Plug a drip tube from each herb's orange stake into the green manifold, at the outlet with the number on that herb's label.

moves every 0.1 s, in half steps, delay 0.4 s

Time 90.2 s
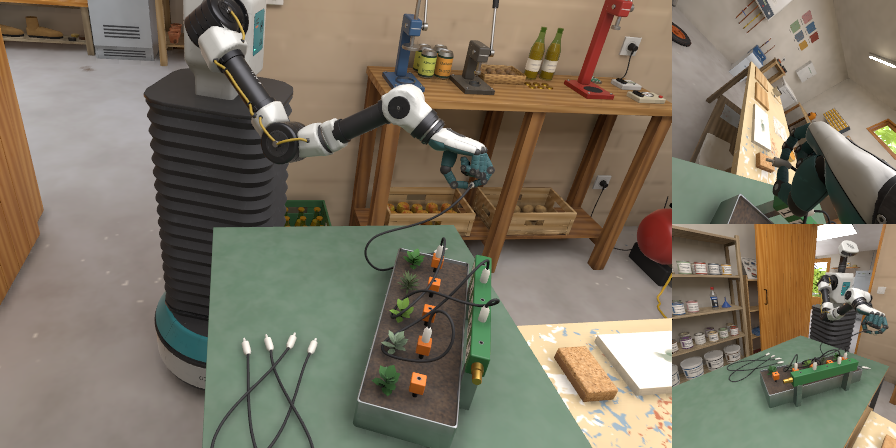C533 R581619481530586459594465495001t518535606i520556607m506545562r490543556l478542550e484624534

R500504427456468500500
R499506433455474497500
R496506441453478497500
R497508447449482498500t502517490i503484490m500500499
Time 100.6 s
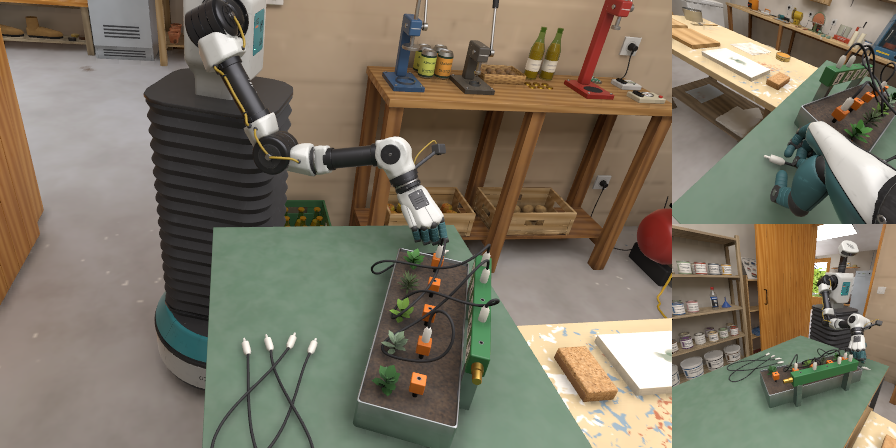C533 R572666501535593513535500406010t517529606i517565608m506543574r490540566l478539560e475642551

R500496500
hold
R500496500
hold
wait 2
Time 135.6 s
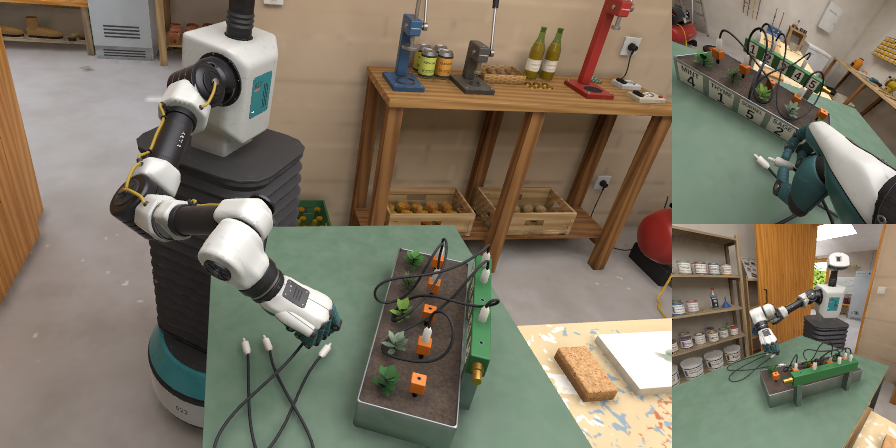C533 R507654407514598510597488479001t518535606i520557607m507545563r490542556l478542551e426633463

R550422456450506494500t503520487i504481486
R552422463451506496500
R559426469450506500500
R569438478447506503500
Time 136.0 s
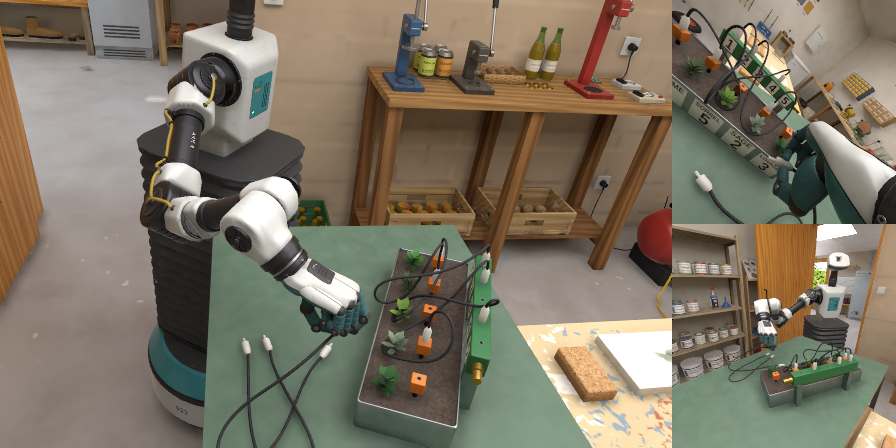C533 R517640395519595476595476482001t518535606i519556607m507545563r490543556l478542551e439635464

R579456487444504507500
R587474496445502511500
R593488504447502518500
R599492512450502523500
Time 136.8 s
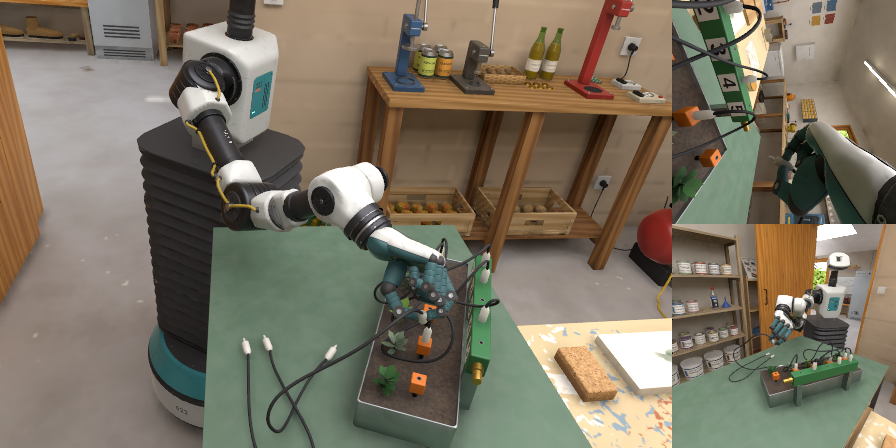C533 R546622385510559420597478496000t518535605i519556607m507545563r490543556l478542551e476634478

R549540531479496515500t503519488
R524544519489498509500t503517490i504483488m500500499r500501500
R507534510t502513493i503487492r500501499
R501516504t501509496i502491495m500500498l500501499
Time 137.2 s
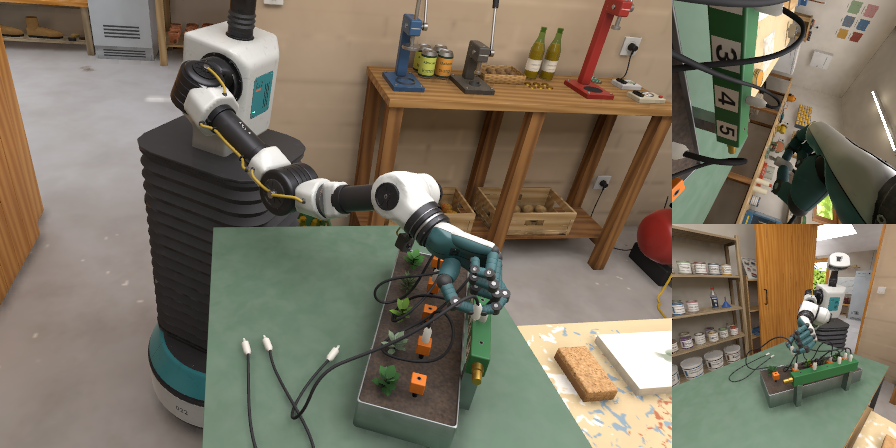C533 R565622390501537407600496500000t518535605i519556607m507545563r490543556l478542551e490630488

R499504504t501508496m500500499
Rt500510495i502489494
Rm500500501l501499501
hold
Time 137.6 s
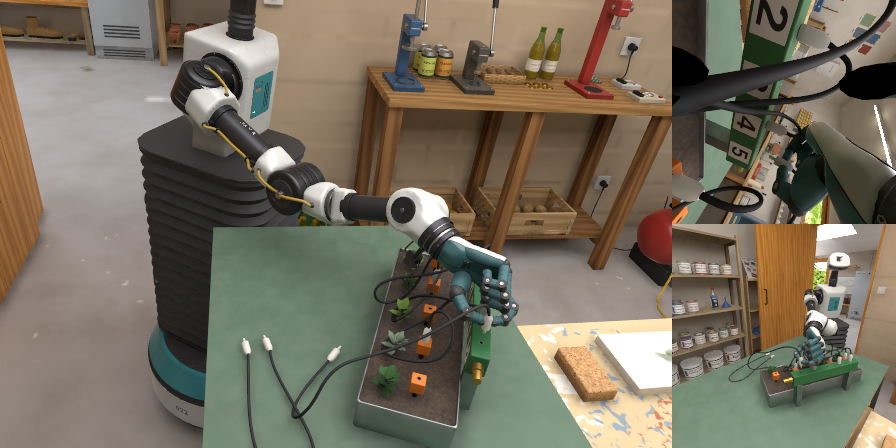C533 R568629392501533406600500501001t519535606i519556608m507545562r490543555l478542550e491632491

R499496504
hold
hold
hold
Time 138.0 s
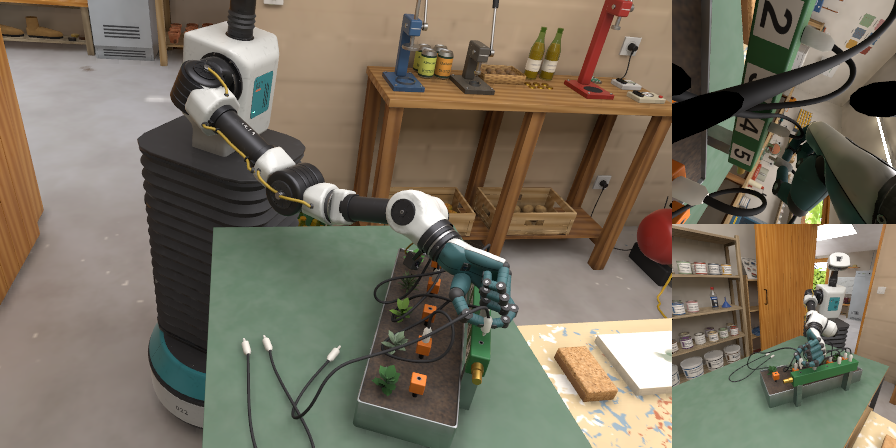C533 R568629392501533406600500501001t518535606i519556608m507545562r490543555l478542550e491632491

R499506504497500503500
R499516504496500507500
R499518504
R499514502t501513494i503487493r500500501
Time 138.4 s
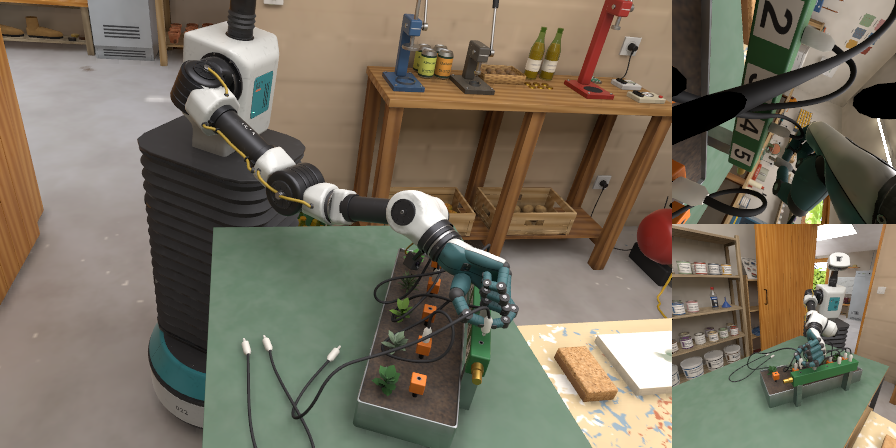C533 R568629392501533406600500501001t518535606i519556608m507545562r490543555l478542550e491632491

R499514502499498498500t501515492i503485491
R497514503499498496500t502517490i504483489
R495516503498500493500t502520488i504481487
R497514503498500493500t503522487i505480486
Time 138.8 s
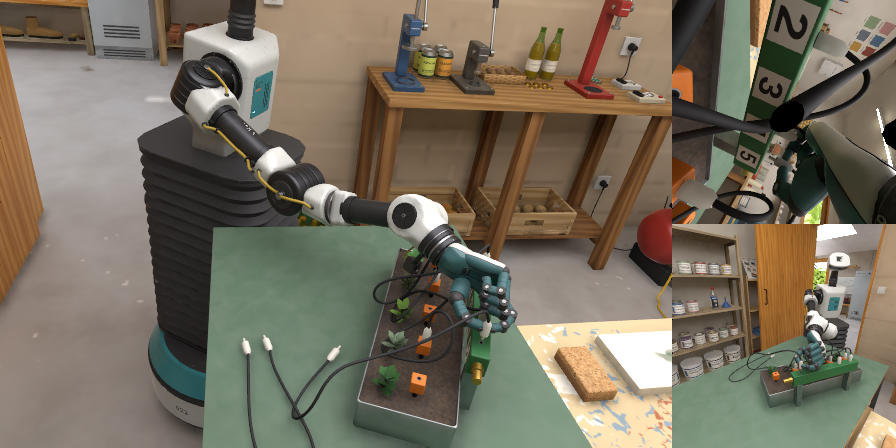C533 R569632392500532405600503501001t518535606i519556608m507545562r490543555l478542551e491632491

Rt503522486i505479485
R499512504
Rt504523486
hold
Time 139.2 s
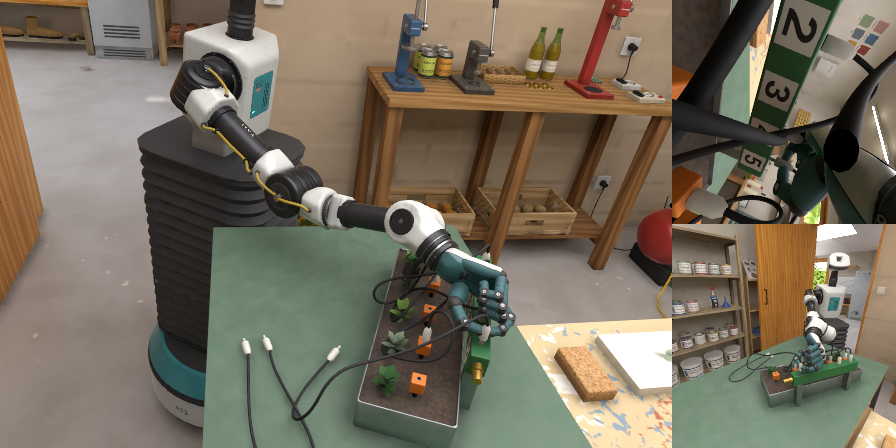C533 R569634392502531405600498501001t517535606i519556608m507545562r490543556l478542551e490635492

hold
R496514499507500496500
R495518494515498490500
R498520493515498492500
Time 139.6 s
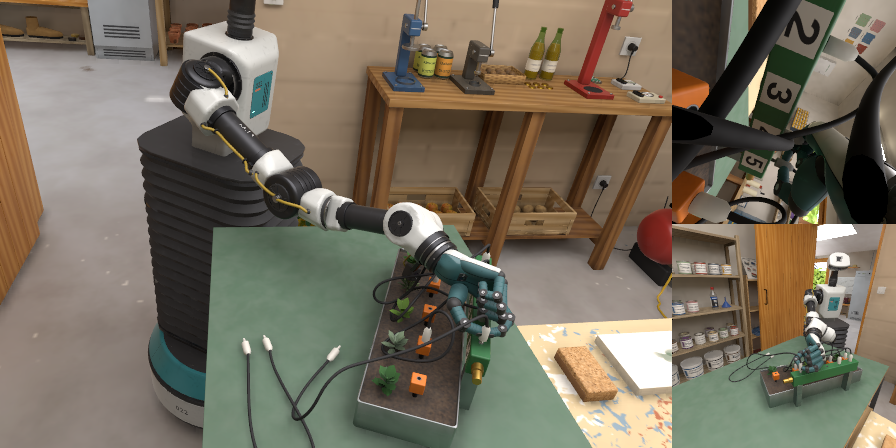C533 R569634392502531405600497501000t517535606i519556608m507545562r490543556l478542551e490635492

R499522496511498499500
R502526501501500502500
R501528502492500500500
R499530504493500494500
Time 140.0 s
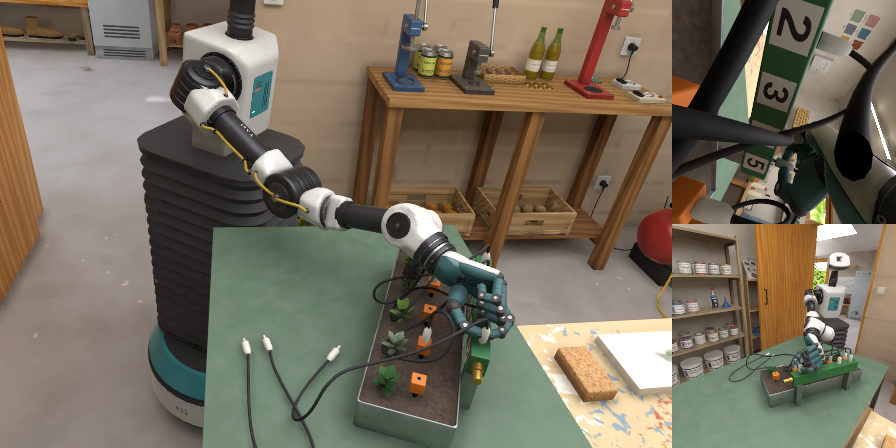C533 R569635392504538407600491501000t516535606i519556608m507545562r490543556l478542551e489634490

R495528503498500491500
R496528501503500497500
R498526499503500505500
hold
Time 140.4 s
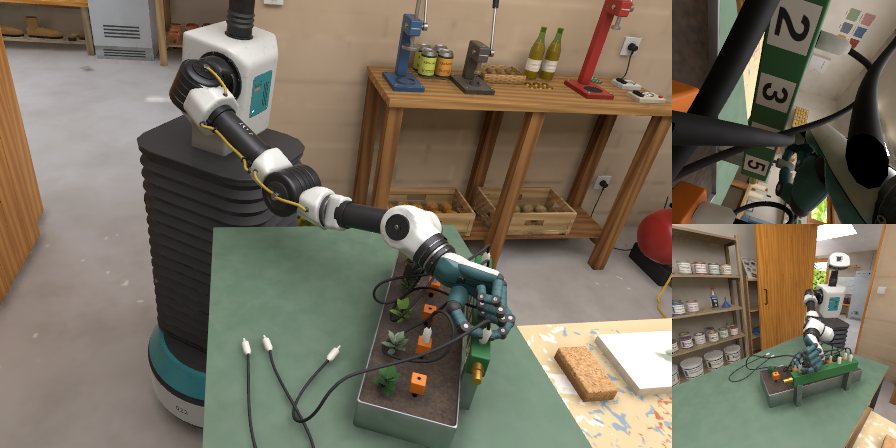C533 R569635392505535407599489501000t514536606i518556608m507545562r490543556l478542551e489635491

hold
hold
R497530497500500500500
R495534496498500499500
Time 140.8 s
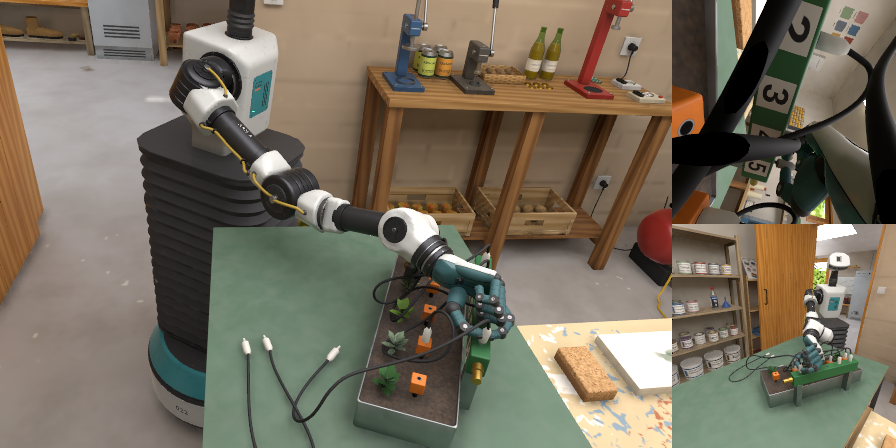C533 R569635392506536407599487501000t514536606i518556608m507545562r490543556l478542551e489635491

R499534498496500505500
R500534500497500512500
R500532500495500509500
R496532501498500501500
hold
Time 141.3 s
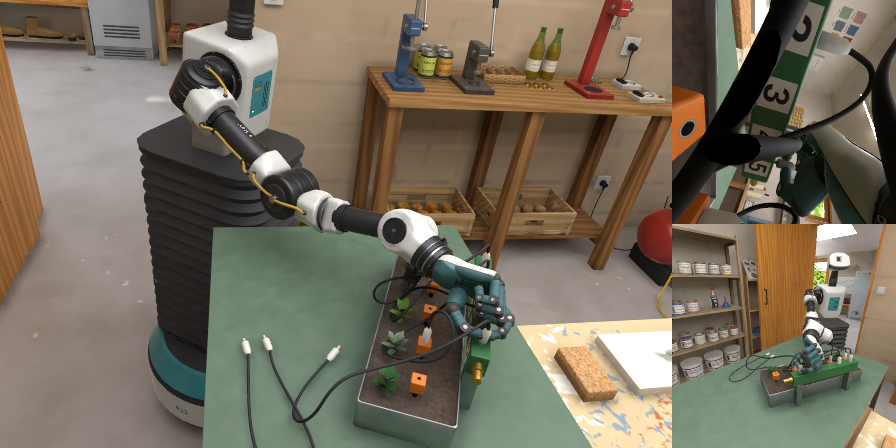C533 R569636392507535407599485501000t513536605i519556608m507545562r490543556l478542551e488636491

hold
hold
R496530499496496505500
R494530498494490507500
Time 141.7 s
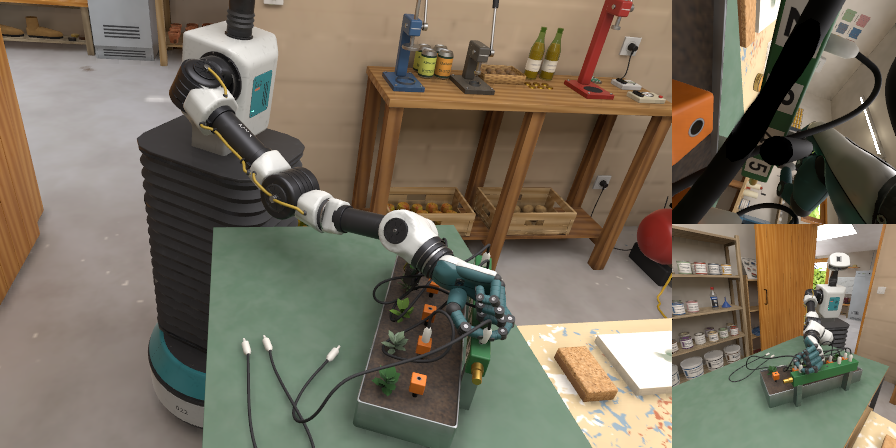C533 R569635392506533406599487502000t513536605i519556608m507545562r490543556l478542551e488636491

R494528498493486504500
R494530498492486500500
R495530496498490499500
R495532496502496499500
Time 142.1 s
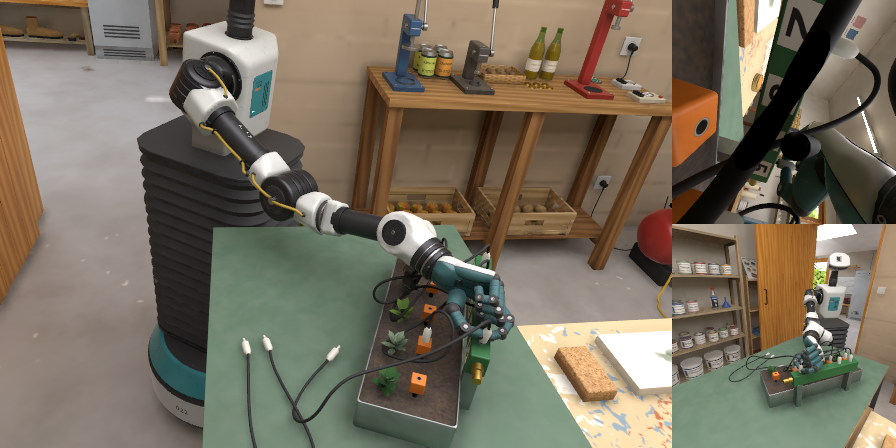C533 R569635392509531405599487505000t513536605i519556608m507545562r490543556l478542551e487637491

R496534499498500501500
R498534501493500504500
R496534501495498503500
R494532498502498501500
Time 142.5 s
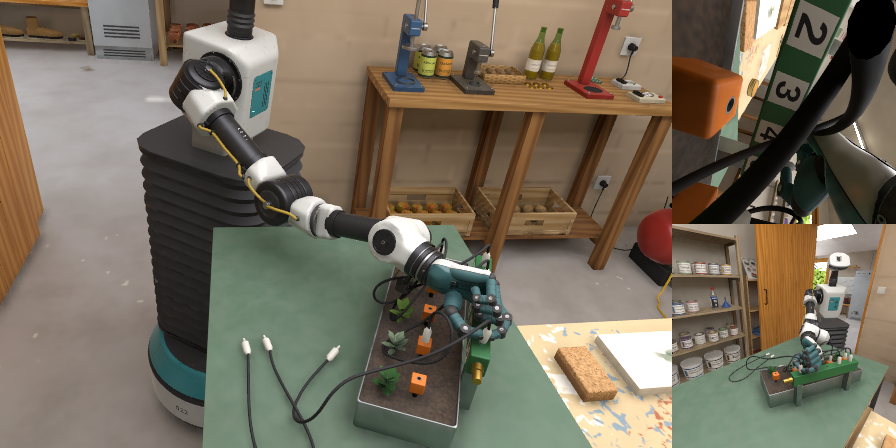C533 R569635392515529405598484511000t513536605i519556608m507545562r490543556l478542551e485639490

hold
hold
hold
R494522498499498512500
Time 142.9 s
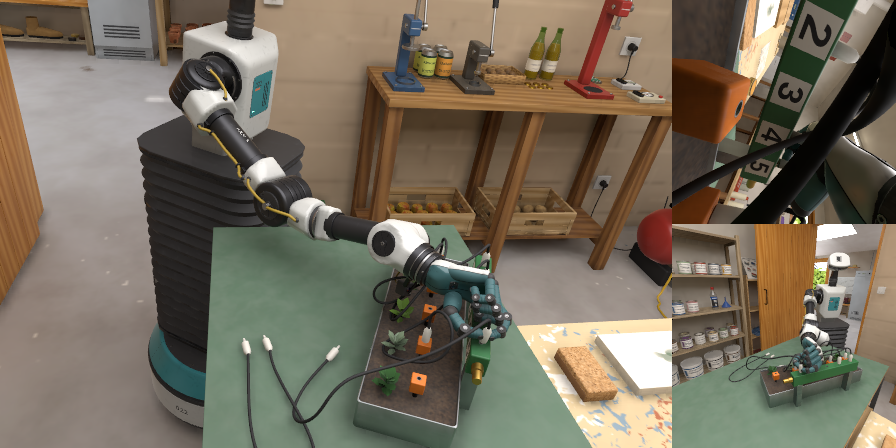C533 R569635392516526405598483511000t513536605i519556608m507545562r490543556l478542551e485641490

R494510498500498521500
R496502499500500523500
R496494499499500518500
R494494498
R494496500496498505500
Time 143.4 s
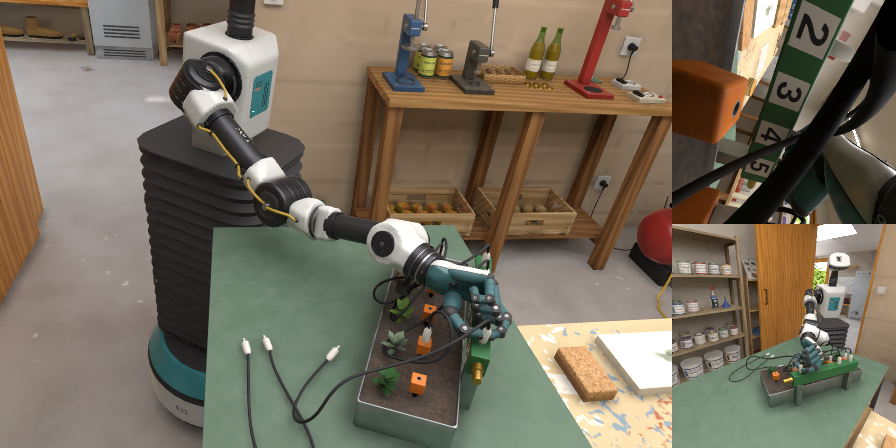C533 R569635392515527405598486511000t513536605i519556608m507545562r490543556l478542551e485640490

R494496500
hold
hold
hold
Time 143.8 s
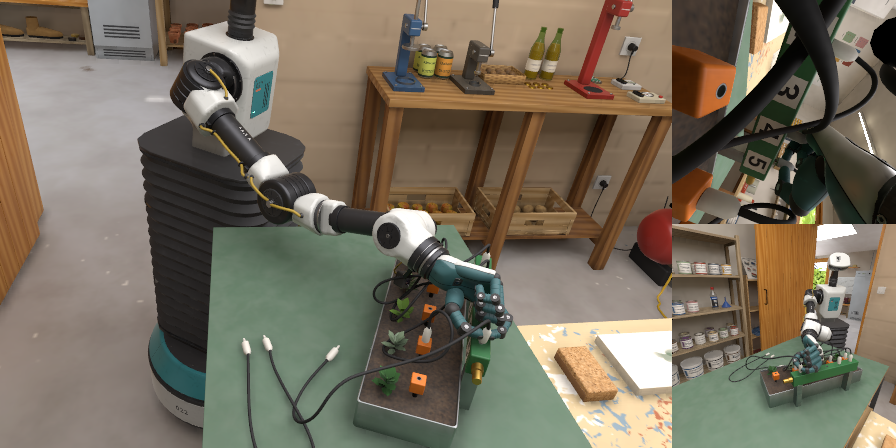C533 R569635392512529405599495511000t516536606i519556608m507545562r490543556l478542551e487638490

R496496499t504518489i504483488m500499502r500499501l500500501
R496494499t502507497i501494495m500498507r500498503l501497503
Rt501497500i499505499m499500508r500496506l501498505
Rt501495501i499507500m499501508r500498508l501498507
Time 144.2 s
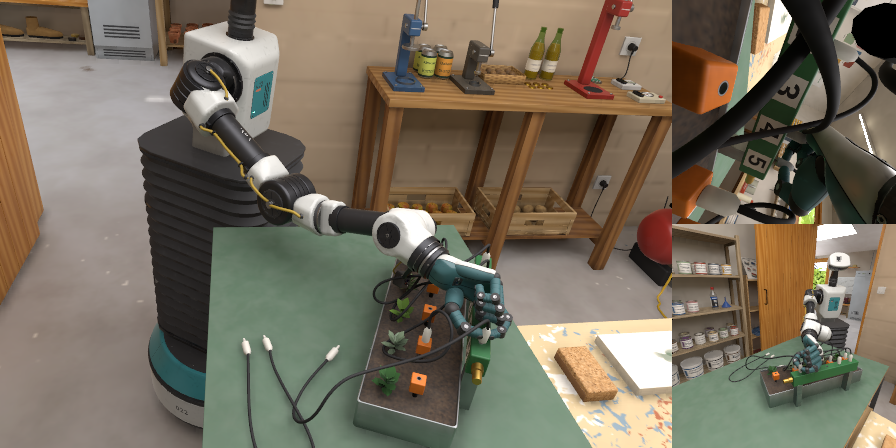C533 R569635392512529405599496511000t516536606i519556608m507545562r490543556l478542551e486638490

Rt501495501i499507500m500500506
R496498501500500500500t500496501
Rt500499500i500502500r500500502l500500501
Rr500500501
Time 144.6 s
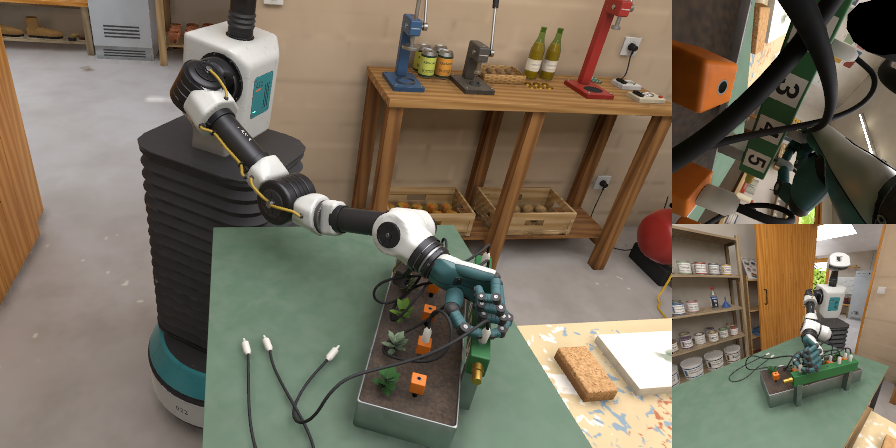C533 R569634392512529405599496511002t517534605i518559607m506544569r490540561l479539555e487638490

Rt500501500
Ri500499500
R499494504499500502500
R498490506503500503500i500498501
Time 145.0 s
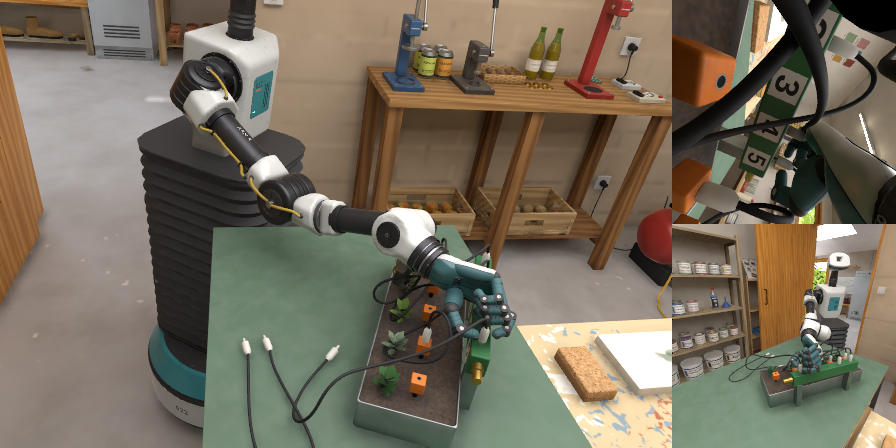C533 R568634391512529405599496511009t518530606i518565607m507543574r490540566l479539559e486638490

R498484508507500506500
R498484508507500506500i500498500
R498484508505498504500
R498488506504498501500i500498499
Ri500499500
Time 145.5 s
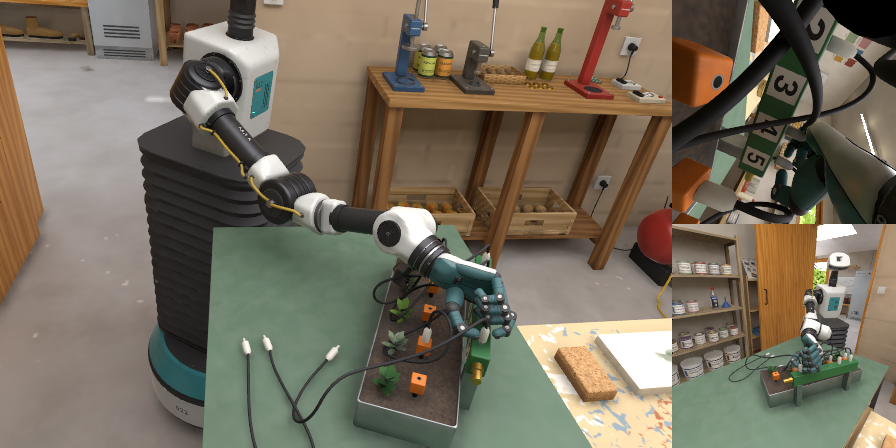C533 R568634391511531405599497511008t518531606i517565608m507543574r490540566l479539559e487636490

hold
hold
hold
hold
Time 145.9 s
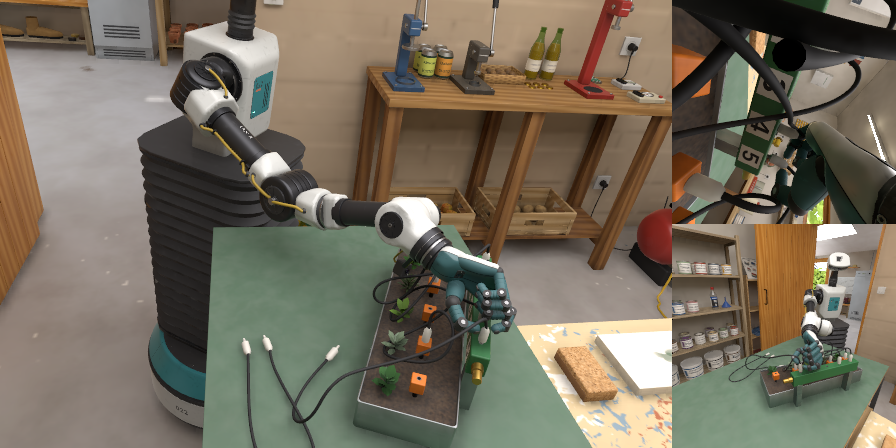C533 R568632392510534407599500511007t518531606i518563608m507543574r490540566l479539559e488635489

Rt500505500i501494500
hold
Ri501494500
Rt500498499i500498499
Rt501506496i502492495m500500498r500500498l500501499
R499498504t502514491i503486490m500500497r500500497l501500498
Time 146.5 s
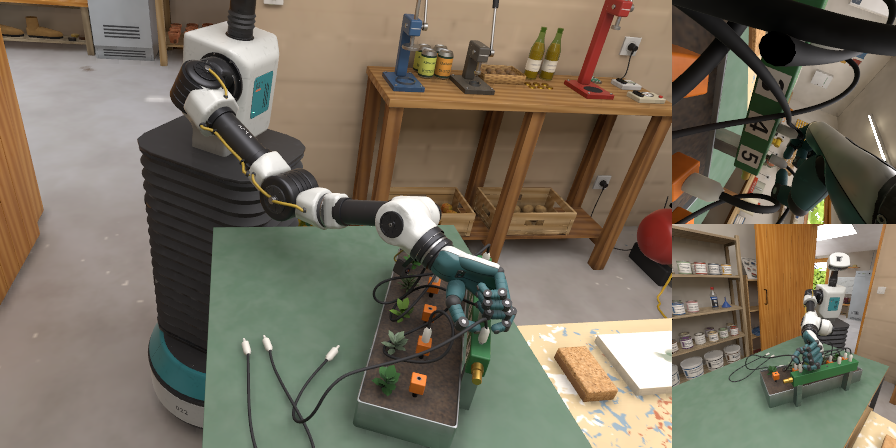C533 R568632392511534407599500511004t518533607i518560608m507543574r490540566l479539559e488635489

Rt503520488i504482487m500500497r500500497l501501497
Rt502519489m500500497r500500497
Rt502516491i503484490m500500497r500500497l501500498
Rm500500497r500500497l500500498
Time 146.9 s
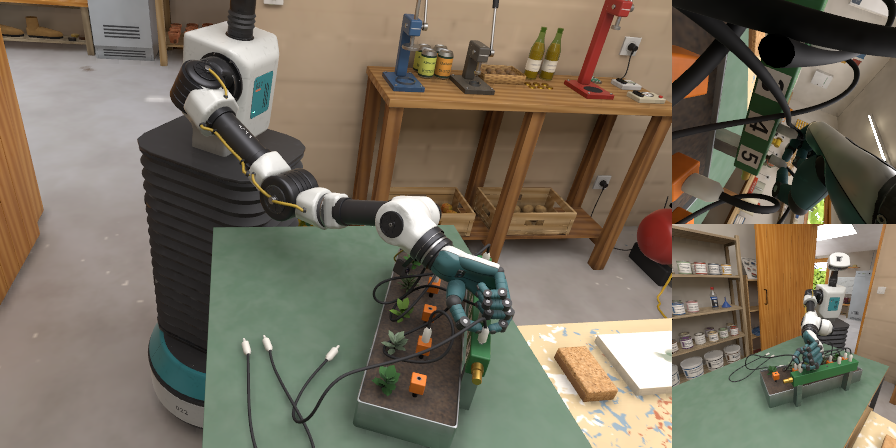C533 R568632392511534407599500511001t518534606i519556607m507543573r490540565l478539559e488635489

Rt502517490i503483489m500500497r500500497l500500498
Rt503519488i504481487m500500497r500501497l500500498
Rt503522486i504479485m500500497r500501497l500501498
Rm500500497l500501498
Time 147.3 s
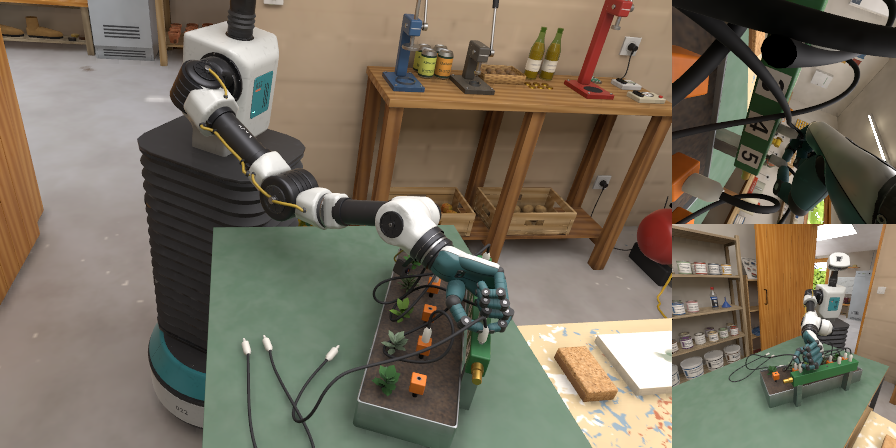C533 R568632392511534407599499511000t517535606i519556607m507544570r490540562l479540556e488635489

R500498506494500505500i505479485r500501498
R502498509489500509500t503522485m500501498l500501499
R504500509490500505500
R500502506494500498500t503523485i505478484m500501499r499502499l500501499
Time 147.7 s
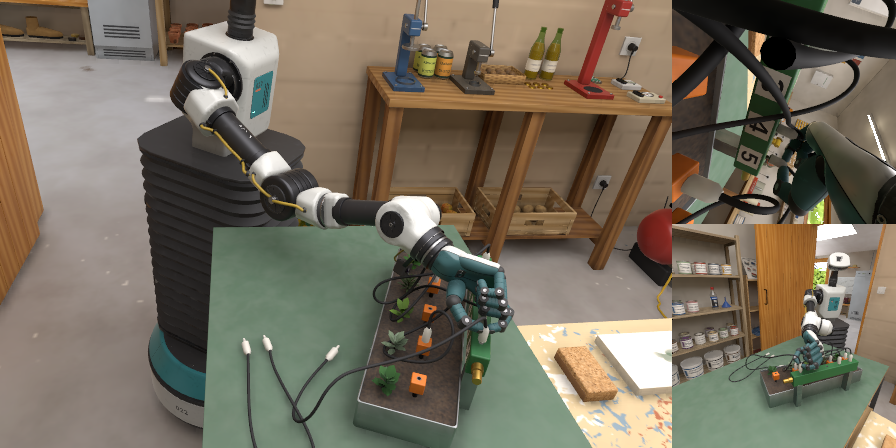C533 R569632392511534407599499511000t517535606i519556608m507544566r490541558l479540553e488635489

hold
hold
R496508505495500488500
R494514507493500479500
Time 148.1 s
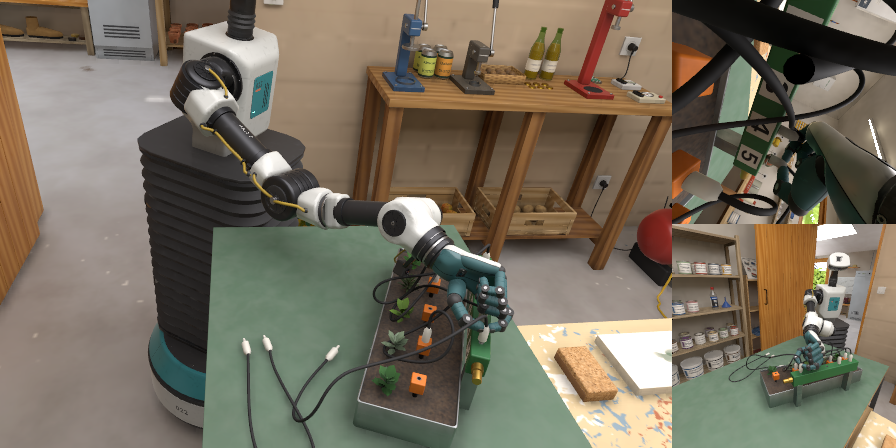C533 R569632393509530405599503511000t517535607i519556608m507545563r490541556l478541551e488636490

R496518505498500485500
R501522502503500497500
R505526504500500500500
R504530507492500498500
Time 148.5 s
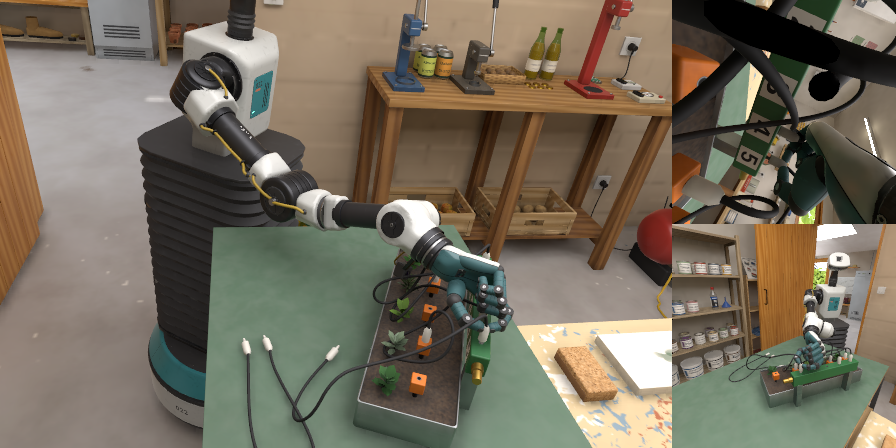C533 R569632393511526404599497511000t516535607i519555609m507545563r490543556l478542551e486640491

R498530508494500492500
R494528507501500490500
R495526503505500497500
R499526502505500506500
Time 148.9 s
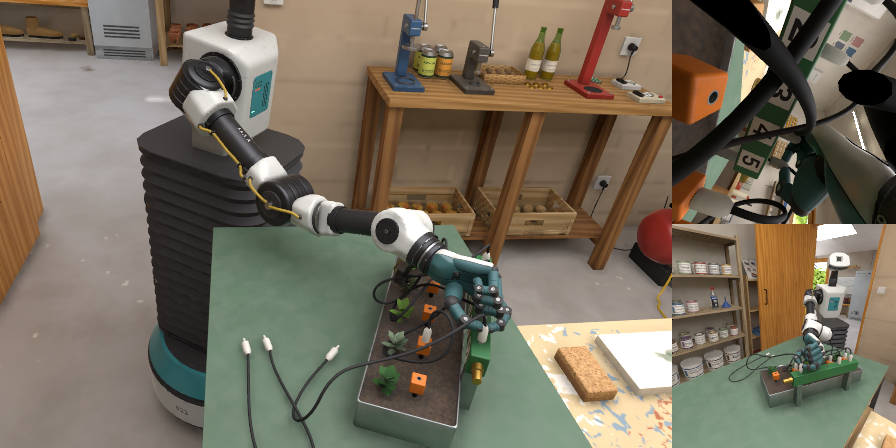C533 R569633393512524404599492510000t514536607i519556609m507545563r490543556l478542551e486641491

hold
hold
R499526502
R499526498507498504500
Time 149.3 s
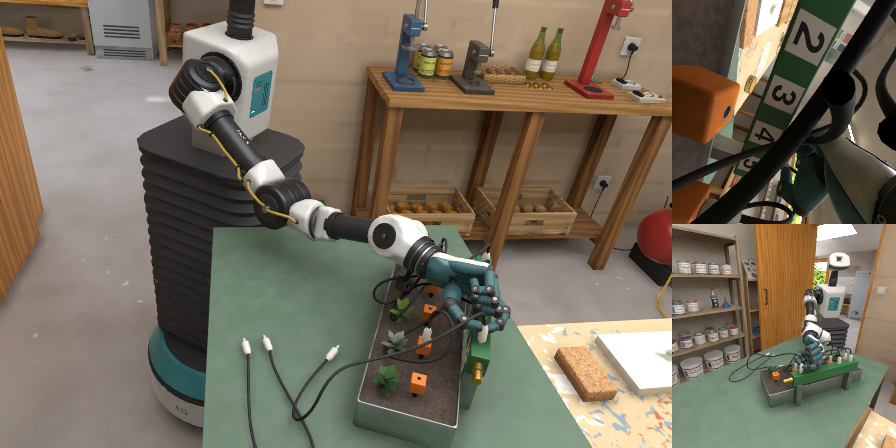C533 R569633394513522403599487510000t512536606i518556609m507545563r490543556l478542551e485642491

R498528491518496503500
R499530489522496504500
R502530494514498510500
R504522501501500511500
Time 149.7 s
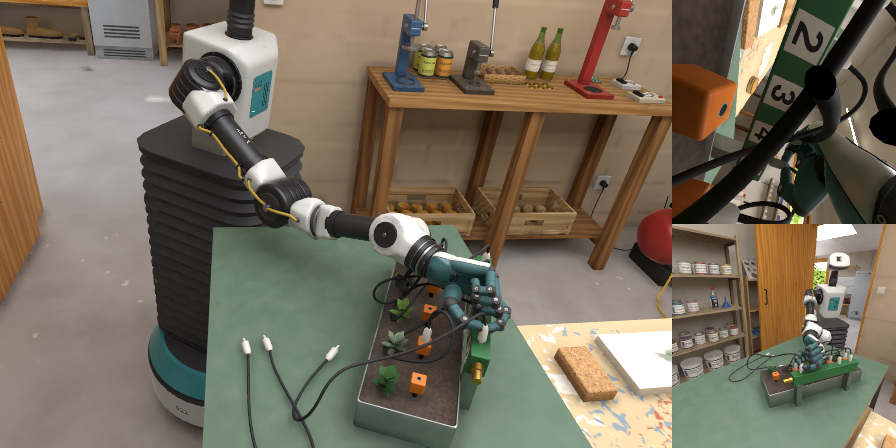C533 R569633394513523404599488510000t512536606i518556609m507545563r490543556l478542551e485641491

R501522502499500504500
R499522502499500498500
hold
hold
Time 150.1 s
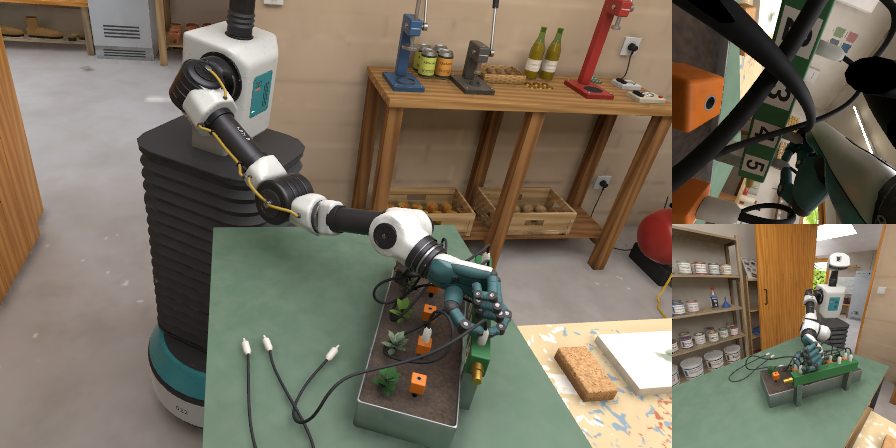C533 R569634393514533406599490511000t513536606i519556609m507545563r490543556l478542551e486638490

R500514500501500511500
R500504500499500518500
R499498502498500520500
R499494502497500518500
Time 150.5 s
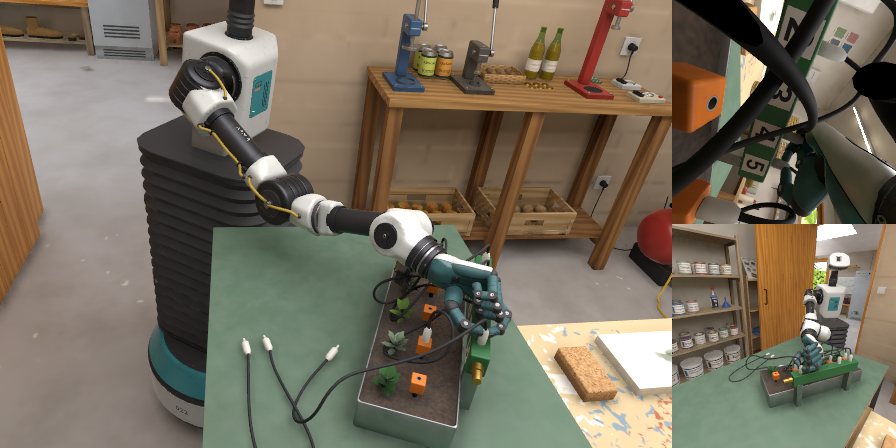C533 R569634393514531406599488511000t512536606i519556609m507545563r490543556l478542551e486639490

hold
hold
R497496503
R497496503499500502500
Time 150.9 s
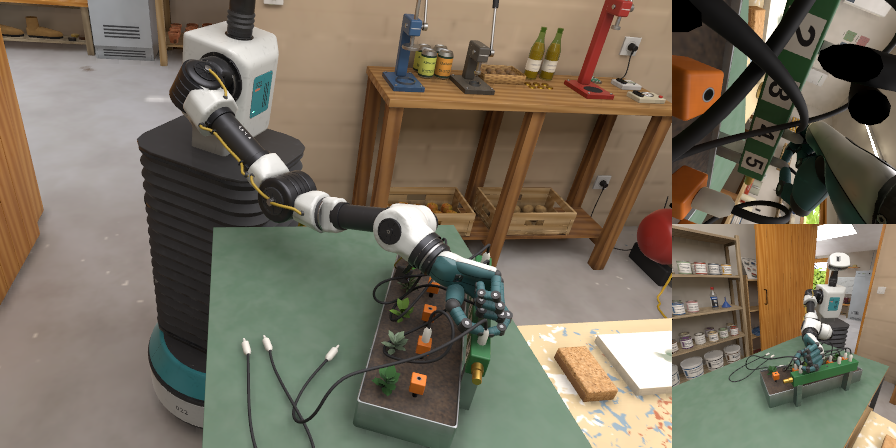C533 R569634393511532406599497511000t514536606i519555608m507545563r490543556l478542551e487637490

hold
hold
hold
R497498503t505521486i505480485m500500501r500500501l500500501
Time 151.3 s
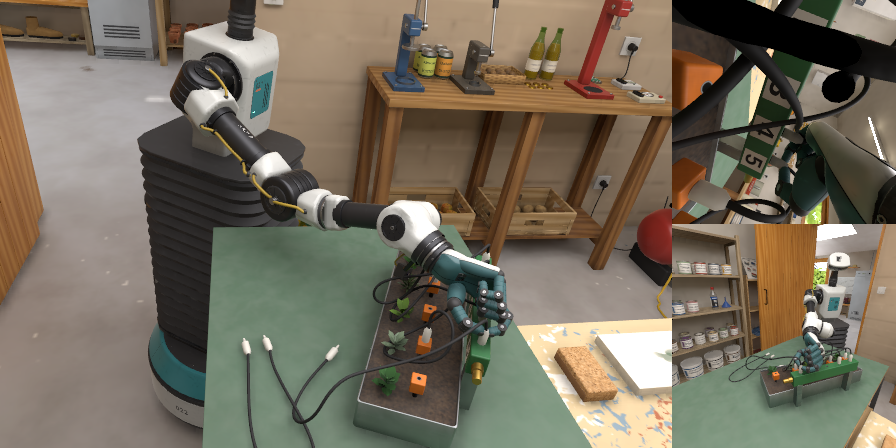C533 R569634392510532406599501511000t515535607i519555608m507545563r490543556l478542551e488636490

R497500503t504511493i502491493m500499505r501498503
Rt503499498i500505498m500499509r500499505l501499504
Rt502493501i499510499m500499509r500498505l501498505
R499500502t502492502i499510500r500499504
Rt501493503i499508501r500500502
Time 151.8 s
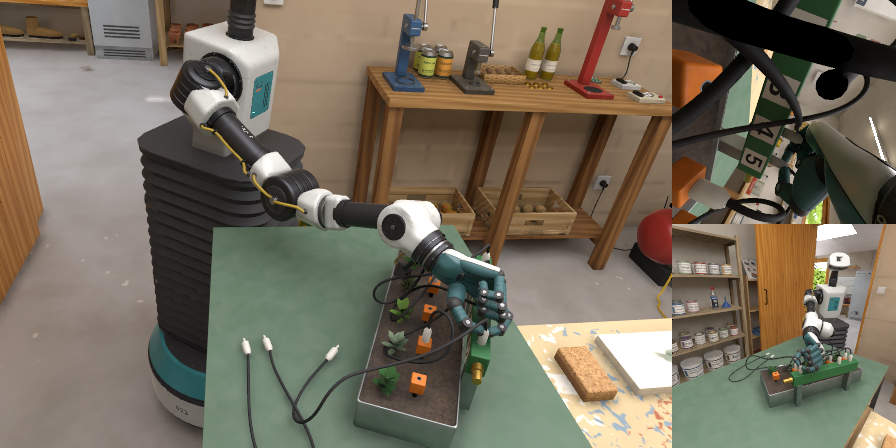C533 R569634392510532406599502511000t515535607i519555608m507544564r490542557l478542552e488635490

Rt500499499i499505500m499500502r500500502l500500502
Rr500500502
Ri500499500m500500501r500500502l500500502
Ri500497501r500500502
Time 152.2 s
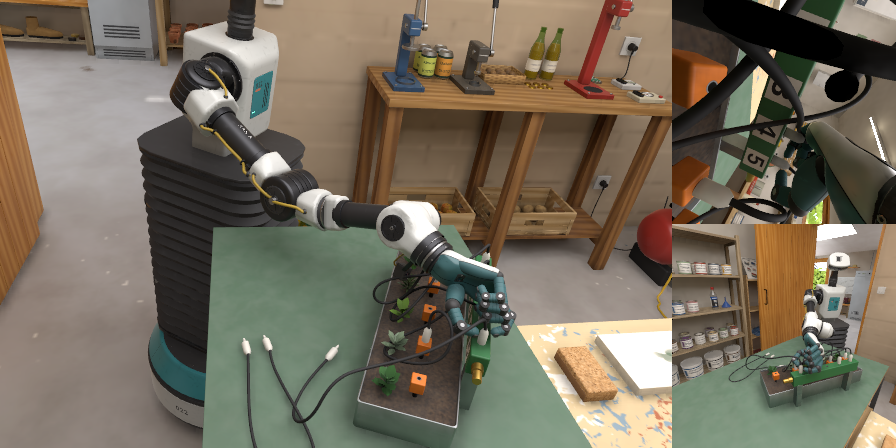C533 R569635392510533406599502511012t518528608i518566608m507543573r490541562l478540556e488635490

R498496506i500497500
R497494510i500497500l501499501
R497494518
R496490528
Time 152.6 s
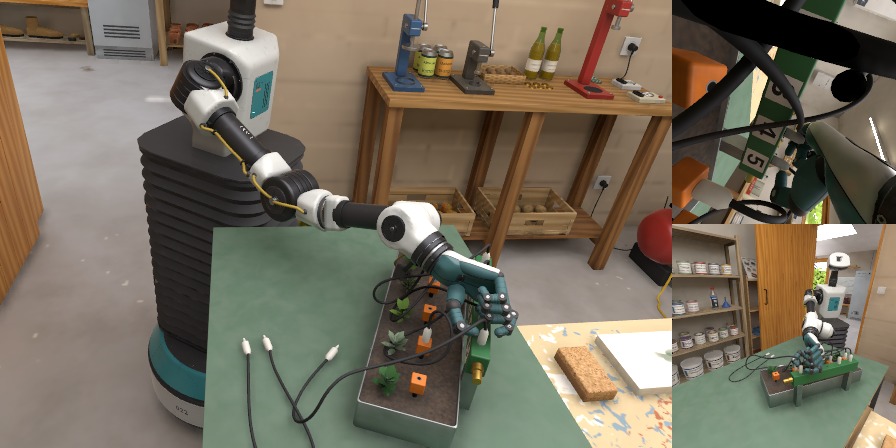C533 R569634392510532406599502511012t517528606i517567608m506543574r490541565l478540559e488636490

R494486534
R487468532504500499500
R472454525511500499500i500501500
R439452518527498500500
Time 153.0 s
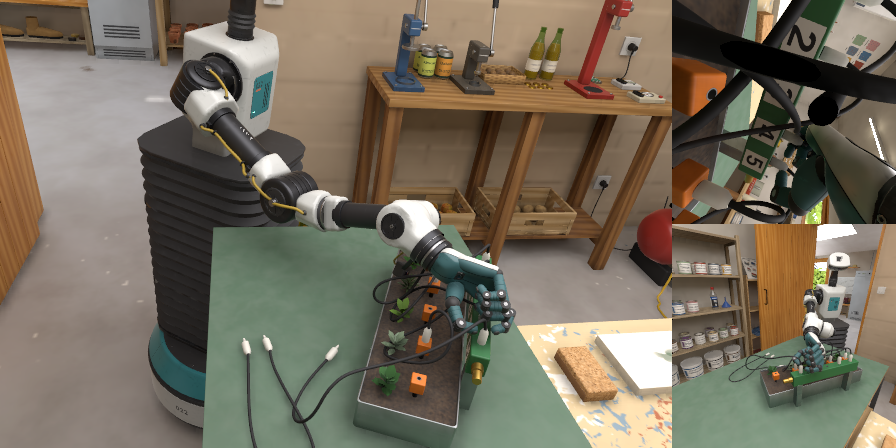C533 R569634394510532406599502511010t517529606i517565608m506543574r490541566l479539559e488637491

R409460511541496501500
R392466513549490504500
R389474518552488507500
R390480520552488509500
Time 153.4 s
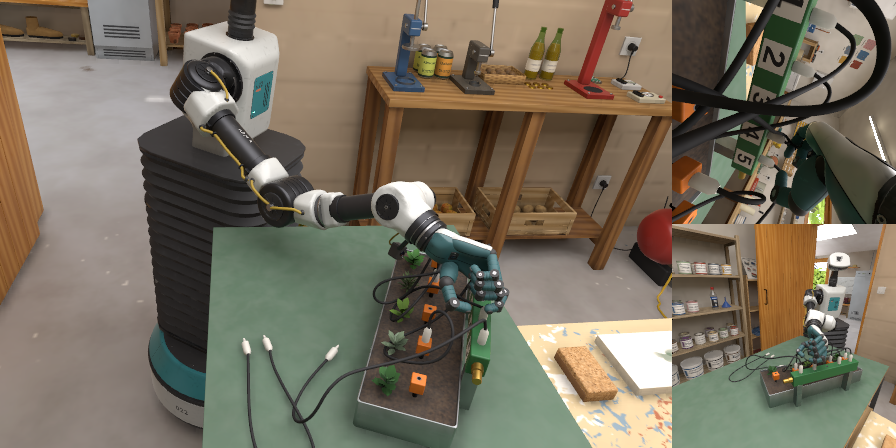C533 R565628400510537408599501511010t517529606i517565608m506543574r490541566l479539559e486640492

R392488521551492511500
R393508517550494514500
R398528514551494519500
R405548512548492520500
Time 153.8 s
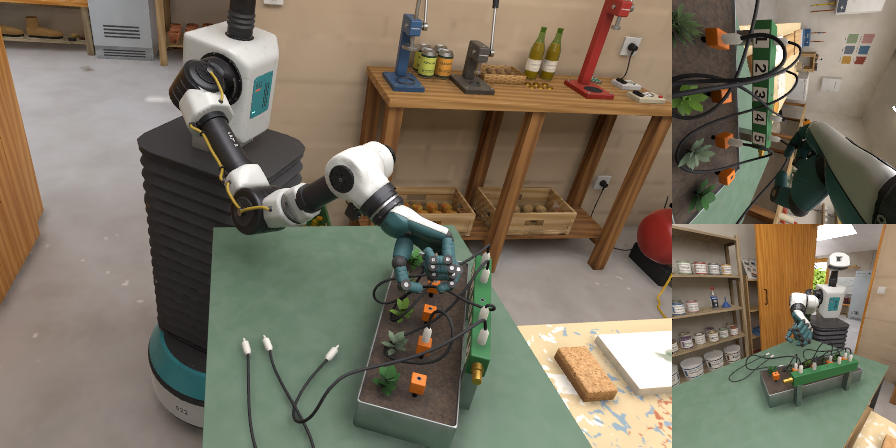C533 R542624404514568428598499518011t517529606i518566608m506543574r490541566l479539559e471639477

R413558512546490522500
R417566513546490522500
R418568516546490520500
R416568515545490517500
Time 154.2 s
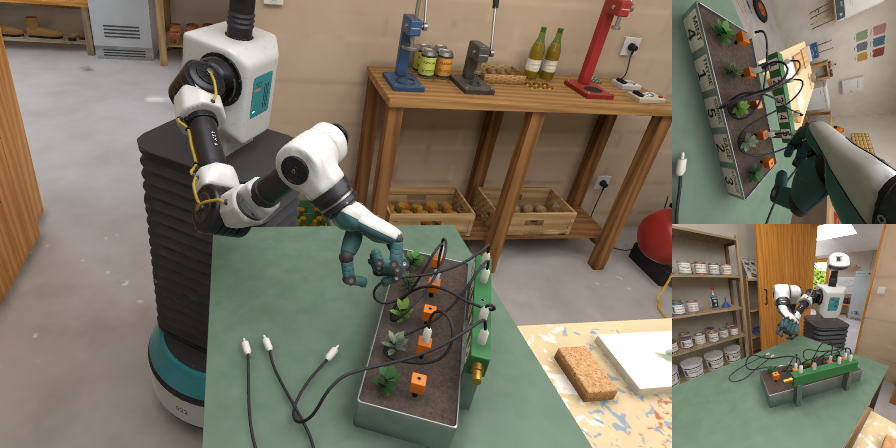C533 R522630408508588454597503523011t517529606i518566608m506543574r490541566l479539559e454634467

R415564515544490513500
R414564517545492511500
R418564518543494508500
R433564516536496504500
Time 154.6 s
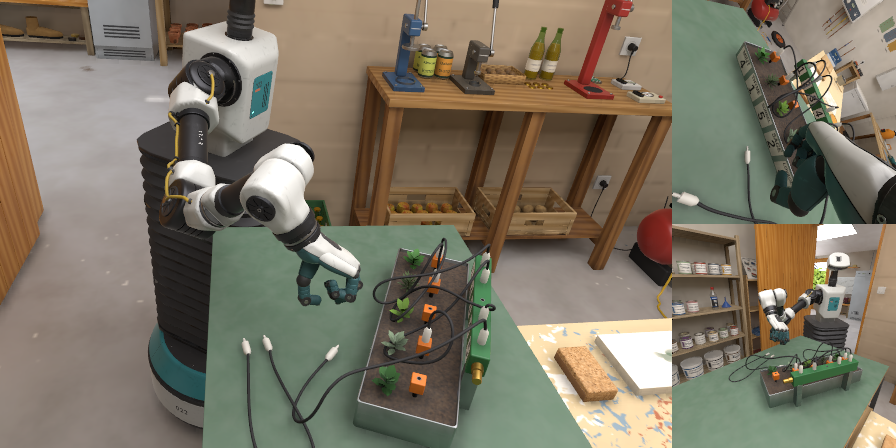C533 R505644411498599483594508532011t517529606i518566608m506543574r490541566l479539559e441632463

R451560511527498501500
R471552508516500501500
R486538506
R494520507502500501500
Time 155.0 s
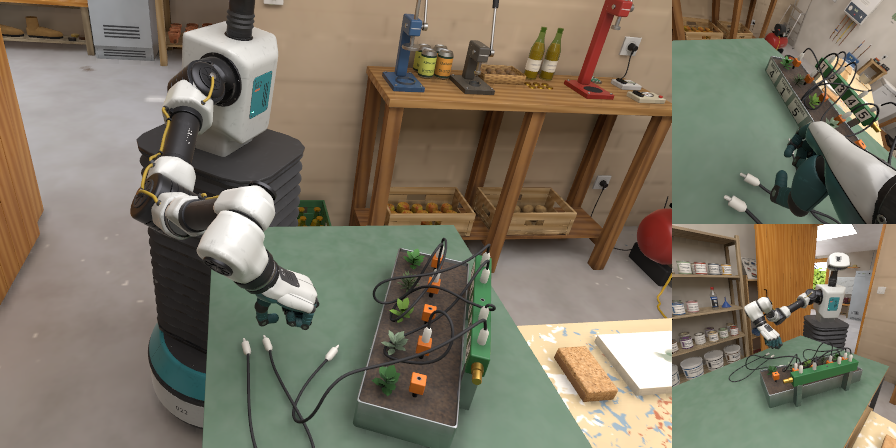C533 R489658415492599512592503538011t517529606i518566608m506543574r490541566l479539559e431630462

R496506505
hold
hold
R501508504
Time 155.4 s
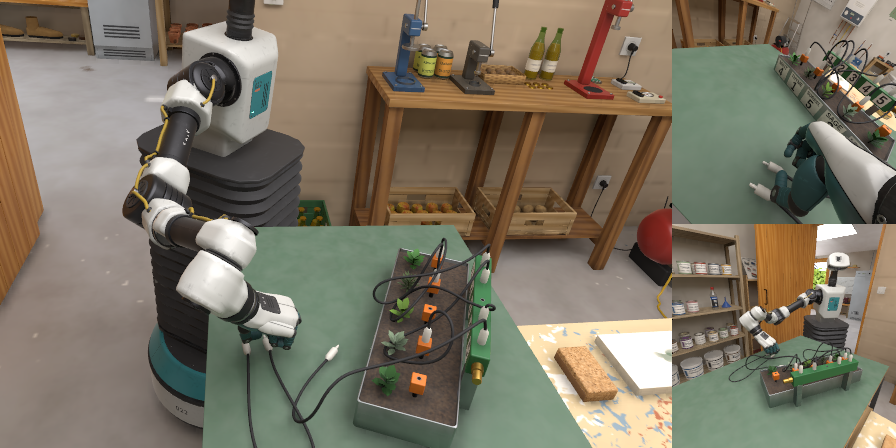C533 R485667416492598519592500538011t517529606i518566608m506543574r490541566l479539559e429632463

R505522504500502500500
R505526504
R505518506498502499500
R506510508498502499500
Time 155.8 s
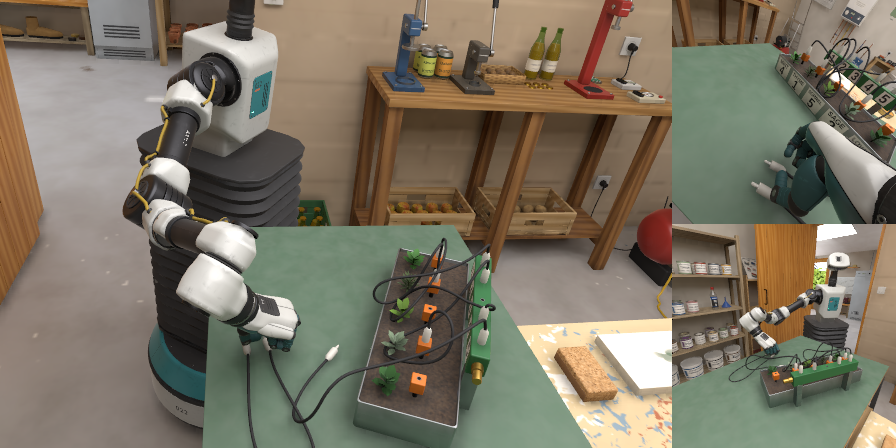C533 R485667416492598519592500538011t517529606i518566608m506543574r490541566l479539559e429632463

R508504509
R512502510
R512502510t500500501
R510504507
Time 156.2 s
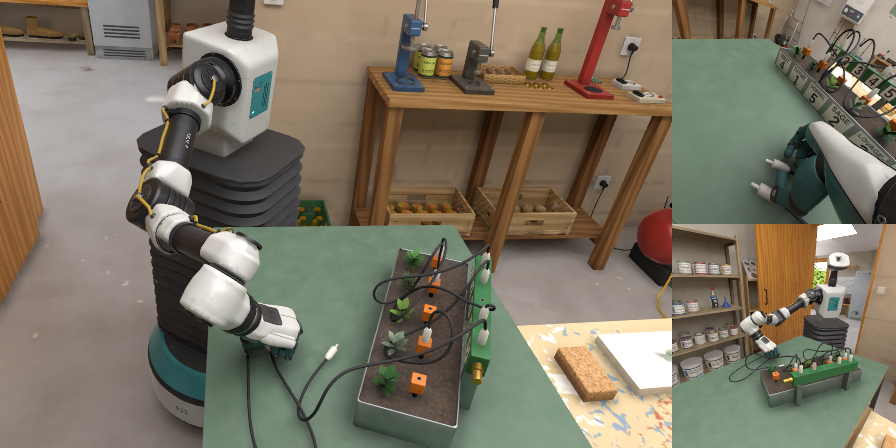C533 R487672416492598519593500537011t517529606i518566608m506543574r490541566l479539559e429634464

R507504506
R502506507
R498506506t501500500
hold
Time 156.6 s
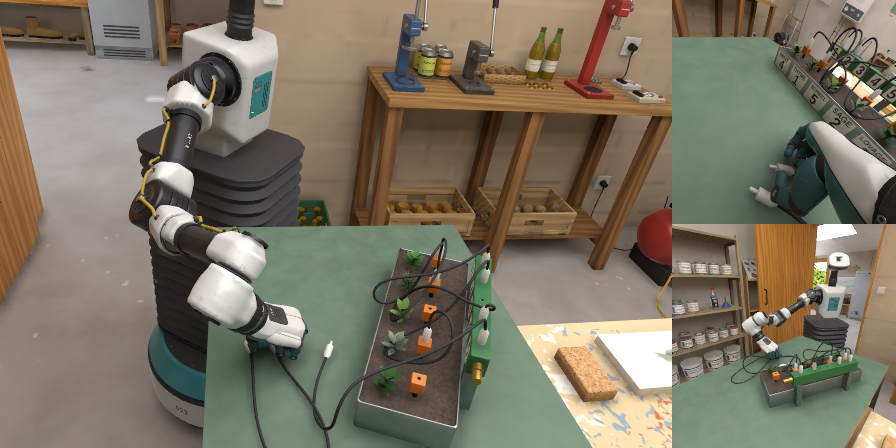C533 R489673417492598519593501537011t517529606i518566608m506543574r490541566l479539559e431635464

hold
Ri500499500
Rt500504500i501495500
hold
